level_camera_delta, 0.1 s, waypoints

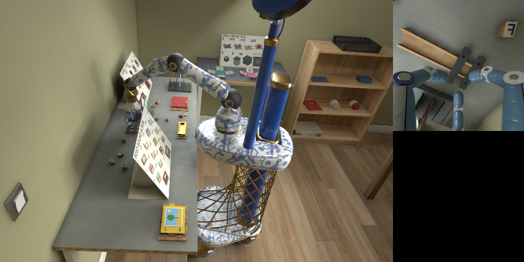R -319 994 1426, 2 100 -4, -100 2 1, 40, tips 0 -28 132, 24 14 132, -24 14 132. Base. Camera 1060, 4 59 81, 100 -7 0

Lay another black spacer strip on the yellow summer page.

R496514500502498502501t500500500i500500500m500500500 B500500500
